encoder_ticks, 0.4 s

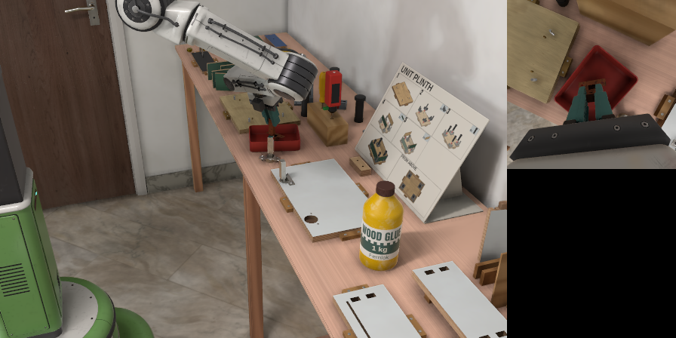R joints 28 65 -126 119 28 -69 -102, 702 251 65, 30 20 -93, 56 -83 0, 17. Torso joints 553. Camera 204 -1327 864, 23 83 -51, 96 -28 -3
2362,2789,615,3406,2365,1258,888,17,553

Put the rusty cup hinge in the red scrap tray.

2361,2779,606,3390,2351,1268,889,36,553
